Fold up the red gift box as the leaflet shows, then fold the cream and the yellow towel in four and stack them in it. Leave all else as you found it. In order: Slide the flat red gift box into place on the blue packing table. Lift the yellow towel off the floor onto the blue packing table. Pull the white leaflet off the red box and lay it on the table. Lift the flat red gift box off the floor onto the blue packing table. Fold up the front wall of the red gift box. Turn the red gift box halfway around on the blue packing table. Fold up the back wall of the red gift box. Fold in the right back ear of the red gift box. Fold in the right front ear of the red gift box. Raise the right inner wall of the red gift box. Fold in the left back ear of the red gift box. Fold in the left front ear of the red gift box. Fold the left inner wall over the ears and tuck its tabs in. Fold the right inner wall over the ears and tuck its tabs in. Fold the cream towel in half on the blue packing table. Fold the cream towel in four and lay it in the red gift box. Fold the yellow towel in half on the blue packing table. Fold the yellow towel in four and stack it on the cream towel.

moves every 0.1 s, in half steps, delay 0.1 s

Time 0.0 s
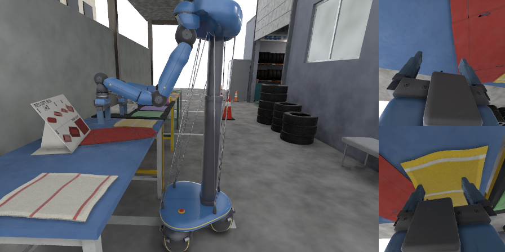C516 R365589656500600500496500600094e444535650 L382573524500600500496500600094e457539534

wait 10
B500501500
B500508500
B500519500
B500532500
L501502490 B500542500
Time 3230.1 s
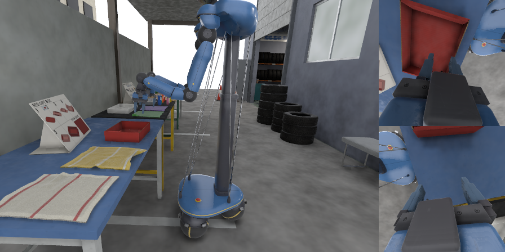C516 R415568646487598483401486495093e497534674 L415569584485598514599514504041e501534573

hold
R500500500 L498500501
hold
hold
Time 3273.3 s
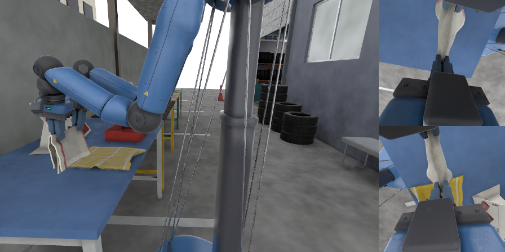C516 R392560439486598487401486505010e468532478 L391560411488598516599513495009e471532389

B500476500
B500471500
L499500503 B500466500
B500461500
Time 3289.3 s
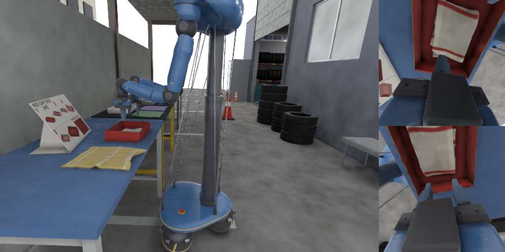C516 R401579600496599490400496504063e475536638 L392583567497600509600503496000e471534542

R496520535506500494500 L457538511493500497500
R496522535507500496500 L461540510493500497500
R497524533508500497500 L469544510493500497500
R499528524506500498500 L482550509494500499500
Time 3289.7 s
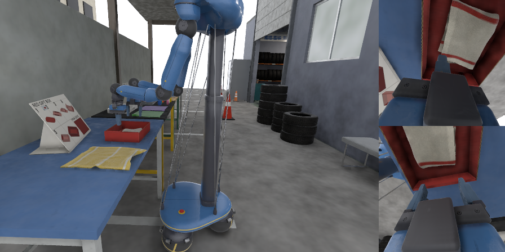C516 R401584608499600495400499504079e475536639 L384592570500600504600500496000e461531546

R500532519506500498500 L492552505496500500500
R501532513506500498500 L499548503496500500500
R500526507504500500500 L499540503
R500520504503500501500 L501530502498500501500
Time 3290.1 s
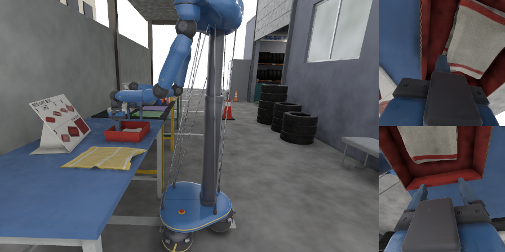C516 R401590611500600498400500504079e475536639 L383602570500600501600500495000e458529547

R499514503503500501500 L501520502
R501506502 L501510502
hold
hold
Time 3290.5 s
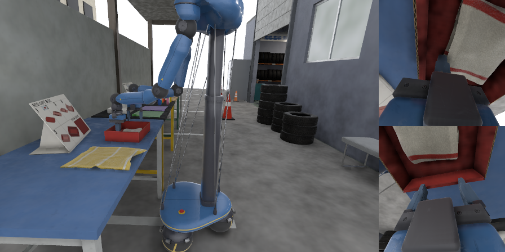C516 R401592611500600500400500504079e475536639 L383606571500600500600500496000e458529548

hold
R500500500
hold
R500498500
L503498501
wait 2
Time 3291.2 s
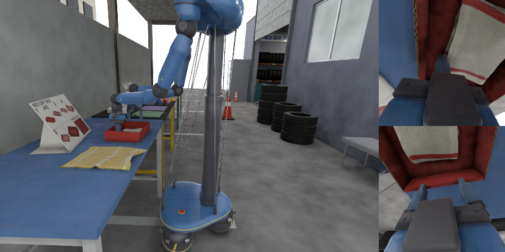C516 R401592611500600500400500504079e475536639 L383605571500600500600500496000e458529548

hold
R502500499 L500502500
R503502501
R501502502 L500502500
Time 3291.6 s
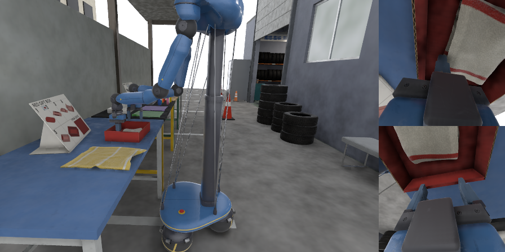C516 R401592611500600500400500504079e476536639 L383606571500600500600500496000e458529548

R500502500
hold
L500502500
R500502500
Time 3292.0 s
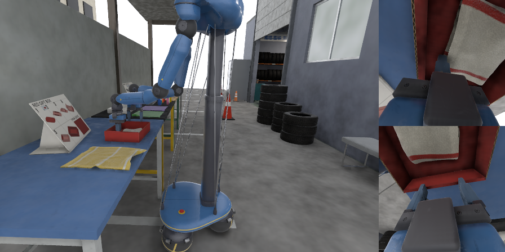C516 R401593611500600500400500504079e476536639 L383606571500600500600500496000e458529548

L500502500
hold
R500502500 L500502500
hold
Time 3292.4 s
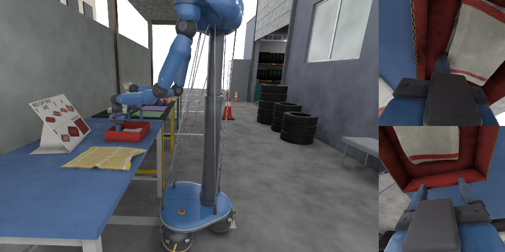C516 R401593611500600500400500504079e476536639 L383607571500600500600500496000e458529548

L500502500
hold
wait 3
L500502500
hold
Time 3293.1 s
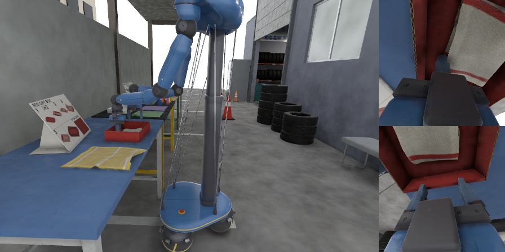C516 R401593611500600500400500504079e476536639 L383607571500600500600500496000e457529548

L500502500
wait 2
L501502497
L500502493
L500502488
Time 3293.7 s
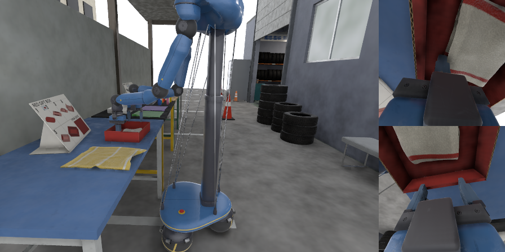C516 R401593611500600500400500504079e476536639 L383608570500600500600500495000e457529548

L501502487
L501502487
L500502488
R500504500 L500502488
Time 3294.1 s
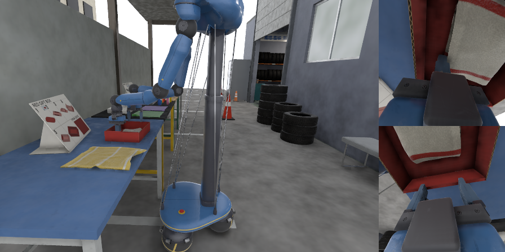C516 R401593611500600500400500504079e476536639 L383608568500600501600500496000e458529547

R500502500 L501504487
L501504487
L500502488
L500502488
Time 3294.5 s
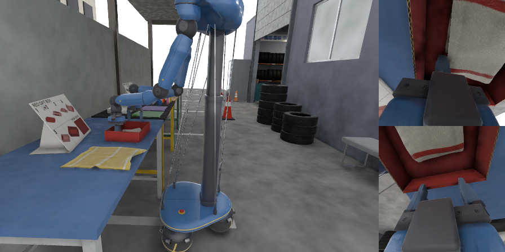C516 R401593611500600500400500504079e475536639 L383608565500600501600500496000e458530546

L501504487
L501504490
hold
hold
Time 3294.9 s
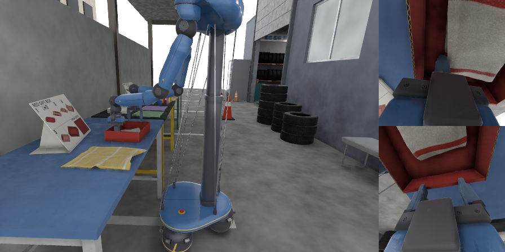C516 R401593611500600500400500504079e475536639 L383608564500600501600500496000e459530545

hold
R500500500 L501496497
R500496500 L501488497
R500490500 L500480500
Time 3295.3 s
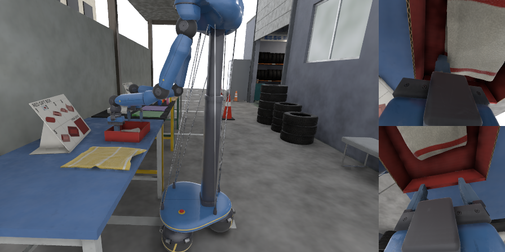C516 R401593611500600500400500504079e476536639 L384607563500600500600500496000e459530545

R500484500 L498472501
R501480502 L498462501
R500478500 L501458502
R502480499 L503462501
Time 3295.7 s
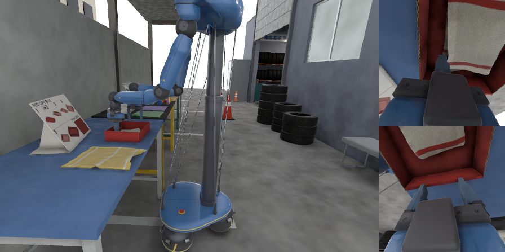C516 R401589611500600500400500504079e475536639 L383599563500600500600500496000e461531545

R500484500 L500468500
R500490500 L500476500
R500492500 L500482500
R500494500
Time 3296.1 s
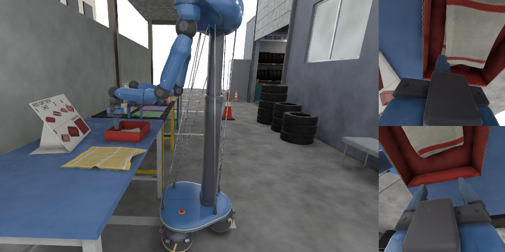C516 R401586611500600500400500504079e475536639 L384594563500600500600500496000e461531544

hold
hold
hold
R499496498500500500464 L500490500500500500540
R498490497500502500500 L502478499500500500540
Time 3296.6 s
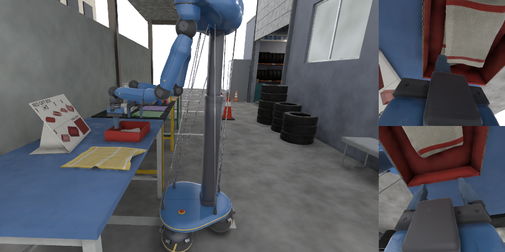C516 R401586611500600500400500504079e475536639 L384593563500600500600500496000e461531544

R498484497 L505466497500500500540
R498480497500504500500 L509458492500500500540
R494476494500504500500 L520452480500502500531
R493472493500504500500 L530452469500504500500
